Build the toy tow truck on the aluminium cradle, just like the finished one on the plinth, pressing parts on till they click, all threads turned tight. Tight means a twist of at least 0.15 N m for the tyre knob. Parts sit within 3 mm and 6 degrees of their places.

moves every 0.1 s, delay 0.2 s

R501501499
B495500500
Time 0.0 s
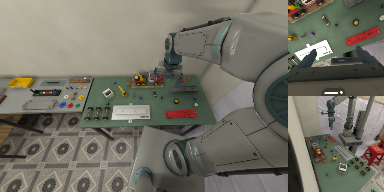C557 R532608341500600501596500470110e549515260

B484500500
B473500500
B472500500
B483500500
hold
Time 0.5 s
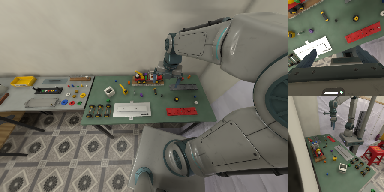C557 R532608341500600500596500470110e550515261

hold
hold
hold
hold
R510507507500503500500
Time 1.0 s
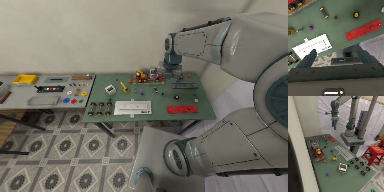C557 R532608341500600501596500470110e549515260

R521514514500508500500
R533523524500514500500
R541529530500520500500
R546532534500525500500
R546532534500529500464
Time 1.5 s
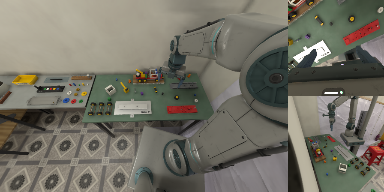C557 R542614348500600500590500457110e549516266

R546531534501531500500
R546532534501533500500
R546532534501533500500
R545532534501533500500
R545533534501531500500
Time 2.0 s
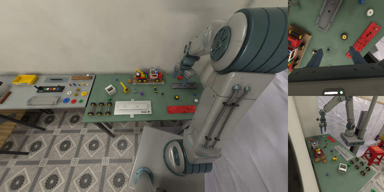C557 R565630365500600500555500417074e550522290

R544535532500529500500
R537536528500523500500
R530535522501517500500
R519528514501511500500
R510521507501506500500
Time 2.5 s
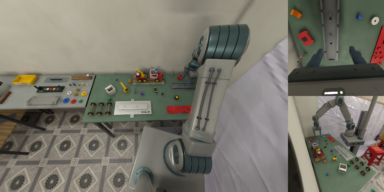C557 R587648381500600500509500400074e557537314

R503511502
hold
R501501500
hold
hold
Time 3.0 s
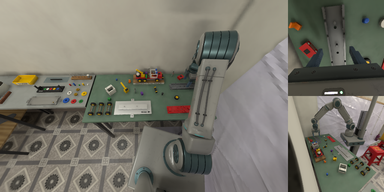C557 R590655384500600501501501400074e560543320

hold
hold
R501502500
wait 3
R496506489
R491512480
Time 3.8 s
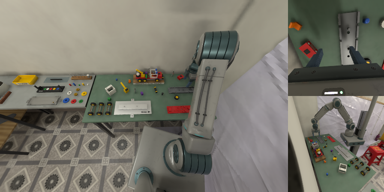C557 R590655384500600501501501400074e560544320

R489514474500499500500
R490514476
R494516483499499500500
R497516492
R500515498
